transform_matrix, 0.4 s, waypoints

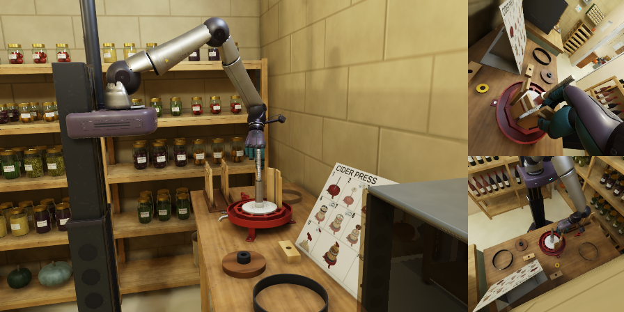R 534 10 217, 0 0 -100, -32 -95 0, 12, tips 15 32 124, 24 59 125, 7 59 126, -10 40 63, -22 39 57. Base. Camera 199 -1204 515, 19 96 -20, 98 -20 -3
matrix: 0.949 -0.315 -0.001 0.534 -0.315 -0.949 -0.002 0.010 0.000 0.002 -1.000 0.217; gripper: 0.012; thumb: 0.015 0.032 0.124; index: 0.024 0.059 0.125; middle: 0.007 0.059 0.126; ring: -0.010 0.040 0.063; little: -0.022 0.039 0.057
base: 0.000 0.000 0.000

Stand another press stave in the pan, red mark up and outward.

matrix: 0.950 -0.313 -0.001 0.534 -0.313 -0.950 -0.002 0.010 0.000 0.003 -1.000 0.214; gripper: 0.008; thumb: 0.016 0.034 0.124; index: 0.024 0.059 0.126; middle: 0.007 0.058 0.125; little: -0.021 0.039 0.057
